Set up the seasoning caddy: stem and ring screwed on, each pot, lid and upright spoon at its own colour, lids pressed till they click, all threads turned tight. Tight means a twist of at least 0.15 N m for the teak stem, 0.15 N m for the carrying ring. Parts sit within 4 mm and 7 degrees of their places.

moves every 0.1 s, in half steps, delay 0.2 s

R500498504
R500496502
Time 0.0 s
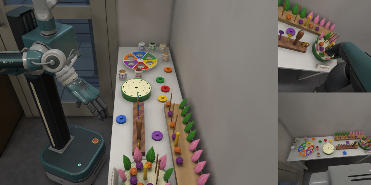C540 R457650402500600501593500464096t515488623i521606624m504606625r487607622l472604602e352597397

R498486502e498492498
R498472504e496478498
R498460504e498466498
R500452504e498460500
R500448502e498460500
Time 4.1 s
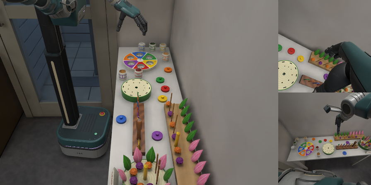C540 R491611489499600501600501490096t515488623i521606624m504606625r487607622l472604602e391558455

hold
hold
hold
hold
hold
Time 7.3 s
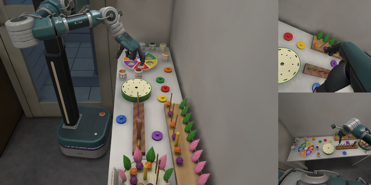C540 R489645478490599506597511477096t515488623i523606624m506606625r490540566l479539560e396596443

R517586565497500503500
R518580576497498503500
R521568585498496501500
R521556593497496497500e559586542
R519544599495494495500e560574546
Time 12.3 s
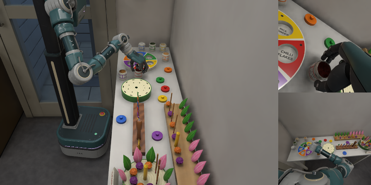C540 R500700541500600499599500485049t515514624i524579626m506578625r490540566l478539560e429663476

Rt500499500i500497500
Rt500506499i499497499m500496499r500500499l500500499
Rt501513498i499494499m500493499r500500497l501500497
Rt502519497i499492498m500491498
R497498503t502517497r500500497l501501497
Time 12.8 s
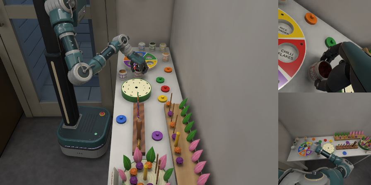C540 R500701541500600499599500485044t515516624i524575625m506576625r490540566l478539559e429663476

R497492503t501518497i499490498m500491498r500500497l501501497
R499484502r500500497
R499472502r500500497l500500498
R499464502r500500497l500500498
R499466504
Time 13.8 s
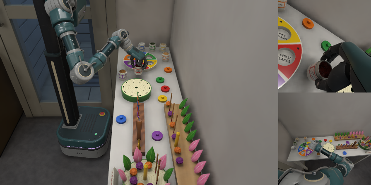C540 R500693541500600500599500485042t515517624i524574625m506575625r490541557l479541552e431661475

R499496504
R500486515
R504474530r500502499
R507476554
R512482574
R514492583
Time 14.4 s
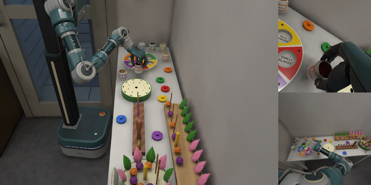C540 R500690543500600500599500485042t515517624i524574625m506574625r490542556l478542551e434661477

R513498579
R507510556e523510542
R503516532e509506519
R501514513e501502504
hold
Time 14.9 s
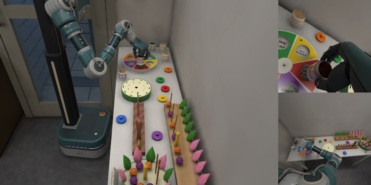C540 R503689562500600499599500485042t516517624i524574625m506574625r490543556l478542551e444666494

hold
hold
R499510502
R499522502
R498518501
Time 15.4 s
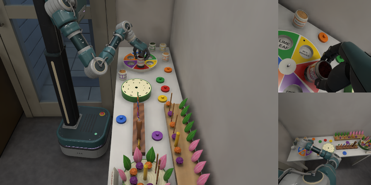C540 R504692563500600499599500485042t516517624i524574625m506574625r490543556l478542551e444667495

hold
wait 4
R499502502
R499504502
R499508502
R498508501
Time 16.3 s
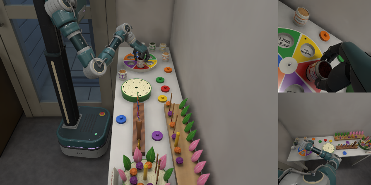C540 R504695563500600499599500485042t516517624i524574625m506574625r490543556l478542551e443667495

R498508501
R499508504
R499508504
R499508502
R498508501
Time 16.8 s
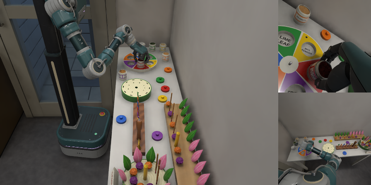C540 R504697563500600499599500485042t516517624i524574625m506574625r490543556l478542551e442668494

R498508501
R498506501
hold
Rt500518497i499491499
R499498502
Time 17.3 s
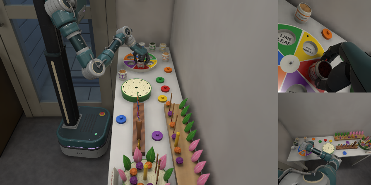C540 R504699563500600499599500485042t516517624i524574625m506574625r490543556l478542551e441668494

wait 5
Rt501511498i499495499m500495499
R498498501t500502500i500499500m500499500
Rt500499500i500501500m500501500
Rt500499500i500502500m500502500
Rt500498500i500502500m500502500
Rt500498500i500502500m500502500
Rt500494500i500507500m500507500r500498502l500499502
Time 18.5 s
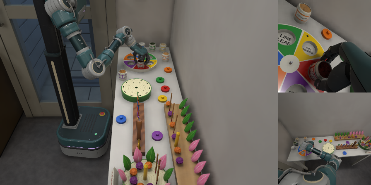C540 R504699563500600499599500485047t515515625i524576626m506577625r490543556l478542551e441668494

Rt500491500i500511500m500510500r500499504l500499503
Rt500493500r500498507l501498506
Rl500499504
Rr500499503
R498492501r500500502l500500502
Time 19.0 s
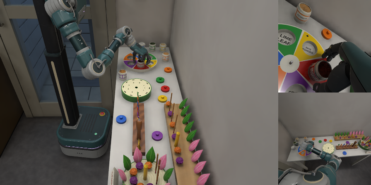C540 R504699563500600499599500485065t515506625i524587626m506587625r490541561l478540555e441668494

R494472498r500500502
R490458493500496500500r500500502
R483458487500486500500r500500502l501500501
R478466483500476500500l501500501
R476476481500468500500
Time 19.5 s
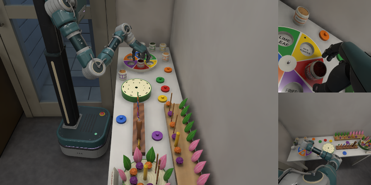C540 R503693562500600500599500488066t515506625i524588626m506587625r490541565l478540558e442667493

R475484478500462500500l500499501
R473488478500460500500
R471490477500460500500
R471494477500462500500
R473496478500462500500e472454438
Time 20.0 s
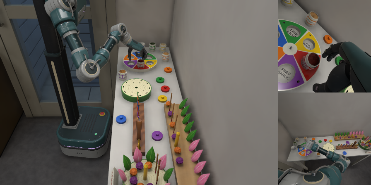C540 R495687555501600500597500523067t515506625i524588626m506587625r490541566l478539559e436659476

R473498478499462502500
R472500475499462502500
R472502475502460501500
R471500477502460501500
R471500477500462500500
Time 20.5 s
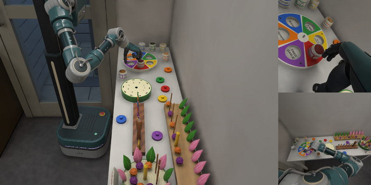C540 R489687549500600499585500553067t515506625i524588626m506587625r490541566l478539559e430650465

R473502478500462500500
R474502476499462502500
R472500475499462502500
R472502475500460500500
R473504478500462500500
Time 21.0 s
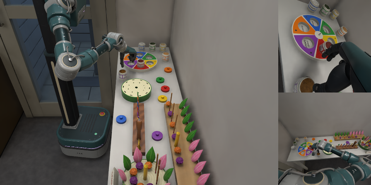C540 R481688541500600500558500581067t515506625i524588626m506587625r490541566l478539559e422636453

R476506481500466500500
R479512486500472500500
R484518489500482500500
R490518493499490502500
R492512498
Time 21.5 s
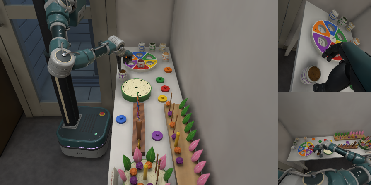C540 R476690536500600501535499594067t515506625i524588626m506587625r490541566l478539559e419631450

R498504501
hold
hold
R499508504t500504500i500497500m500496500
R499518504i500496500m500495500
R499530504t500504500m500495500
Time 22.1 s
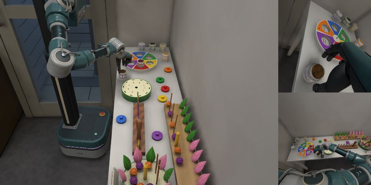C540 R475692535500600500532500595067t515506625i524588626m506587625r490541566l478539559e419631450

R499536502t500504500i500496500m500495500
R498534501t500504500i500496500m500495500
R497526503t500504500i500495500m500495500
R498514501t500504500i500495500m500495500
Rt500504500i500495500m500495500
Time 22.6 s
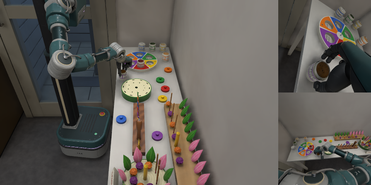C540 R476699536499600500532500595054t515512625i524582626m506580625r490541566l478539559e419634451

R498500501t500504500i500494500m501500500
Rt500499500i500494500m500501500
Ri500494500
Rt500506499i499497499m500496499
Rt501515498i499495499m500492498r500500497l501501498
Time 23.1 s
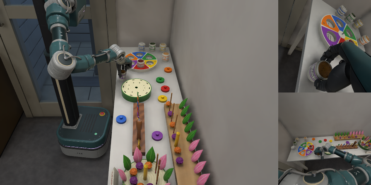C540 R475701535500600500532500595046t515515625i524575626m506577626r490541566l478539559e419634452

R499498504t502521496i499493498m500490497
R499486504t501519497m500492498r500500497l501501497
R499472504t501519497i499490498m500491498r500500497
R499462502t501518497l500500498
R499462502r500500497l500500498
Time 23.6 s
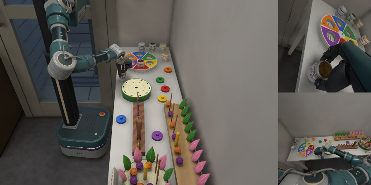C540 R476700536500600500532500595042t515517624i524574625m506574625r490541563l479540557e419634451

R499474502
Rr500501497l500501498
hold
Rr500501497l500501498
R498500506
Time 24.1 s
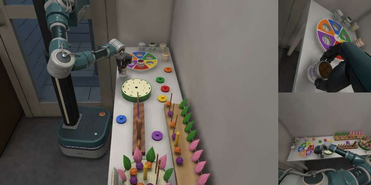C540 R476693535500600500532500595042t515516624i524573625m506574625r490541559l478541554e419632450

R504498522
R511494543r499501499l500501499
R520490568
R526490584
R530488598
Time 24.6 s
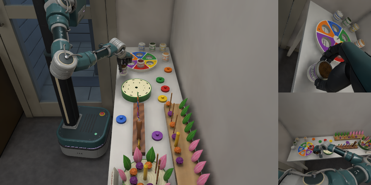C540 R477693541499600500532500595042t515516624i524573625m506574625r490542556l478542552e425637454

R533488601
R529490596e573536565
R524496582501500498500
R515508556
R507518533
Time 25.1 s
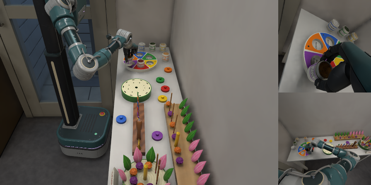C540 R485691564499600500532500595042t515516624i524573625m506574625r489542556l478542551e441647468

R502514515
hold
hold
hold
R499500502
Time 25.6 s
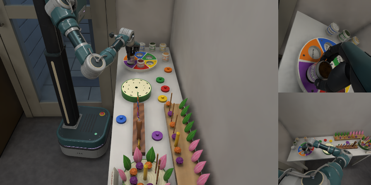C540 R487693572500600500532500595042t515516624i524573625m506574625r489542556l478542551e446651475

R500504500
R501506498
R498508499
R498508501
R497508503
R499508502
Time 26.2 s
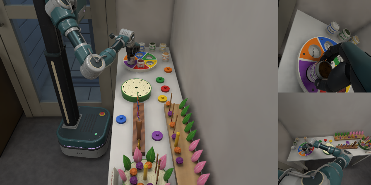C540 R487695572500600500532500595042t515516624i524573625m506574625r489542556l478542551e445652475

R499510502
R499510502
R498508501
R498508501
R498510501
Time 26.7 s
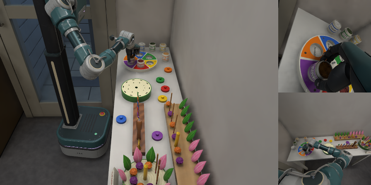C540 R487698572500600500532500595042t515516624i524573625m506574625r489542556l478542551e444653475

hold
R497502503
hold
hold
hold
R499500502t501509499i499495499m500495499
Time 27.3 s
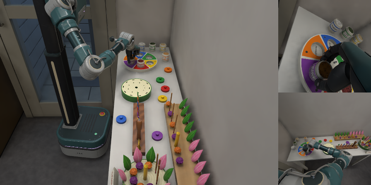C540 R487699572500600500532500595042t515516624i524573625m506574625r489542556l478542551e444653476

R499498502t499500500i500499500m500499500
Rt500499500i500501500m500501500
Rt500499500i500502500m500502500
Rt500499500i500503500m500503500
Rt500498500i500503500m500503500
Rt500493500i500509500m500508500r500500503l501498502
Rt500492500i500511500m500510500r500499504l500499503
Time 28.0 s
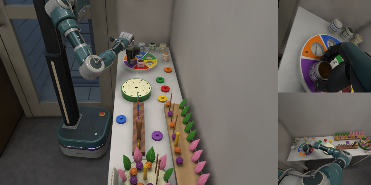C540 R487699572500600500532500595048t515514624i524576626m506577625r489542556l478542551e444653476

Rt500494500r501497504l501498505
R498486501t500498500r500499505l500499503
R499466504r500499505l500500503
R508450515r500500504l500500502
R518442530
